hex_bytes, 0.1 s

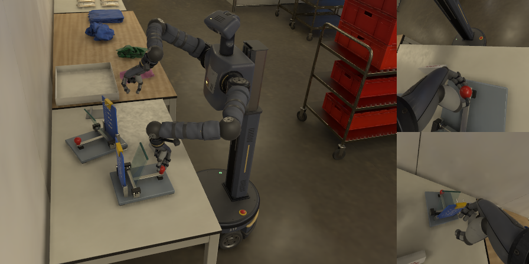R -268 874 1607, -2 100 0, -99 -2 11, 30, tips 15 24 124, 24 69 125, 6 69 125, -10 40 66, -21 39 60. L -110 1110 1330, -16 94 -31, -41 -35 -84, 27, tips 14 -25 125, 24 -67 126, 6 -66 125, -10 -43 56, -22 -42 51. Base. Camera 1986, 3 56 83, 100 -5 0

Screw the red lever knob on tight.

800800800800800800B098008008008008008008008008008008008008008008008047FD80081472CA76DFE800800800800800800800800800800800800800800800800800800
